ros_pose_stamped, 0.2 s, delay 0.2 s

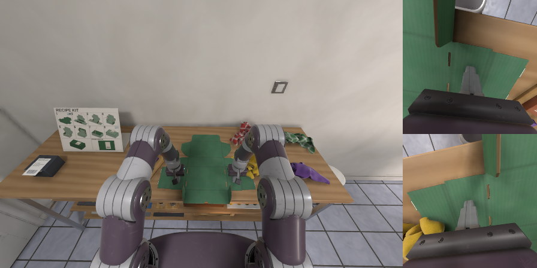R 460 -188 865, 0 3 -100, 0 100 3, 0. L 460 138 865, 1 -3 -100, 2 100 -3, 0. Base. Camera 26 -1 1648, 72 0 -69, 0 -100 0
right_pose: {position: {x: 0.4602, y: -0.1882, z: 0.8652}, orientation: {x: 0.002, y: 1.000, z: 0.014, w: 0.001}}
right_gripper: {position: 0.0000}
left_pose: {position: {x: 0.4596, y: 0.1378, z: 0.8653}, orientation: {x: 0.008, y: 1.000, z: -0.017, w: 0.003}}
left_gripper: {position: 0.0000}
base: {forward: 0.0000, left: 0.0000, turn_left: 0.000}

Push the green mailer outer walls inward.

right_pose: {position: {x: 0.4284, y: -0.1712, z: 0.8628}, orientation: {x: 0.010, y: 1.000, z: 0.014, w: -0.001}}
right_gripper: {position: 0.0001}
left_pose: {position: {x: 0.4264, y: 0.1586, z: 0.8625}, orientation: {x: 0.014, y: 1.000, z: -0.017, w: -0.002}}
left_gripper: {position: 0.0005}
base: {forward: -0.0001, left: 0.0000, turn_left: 0.000}
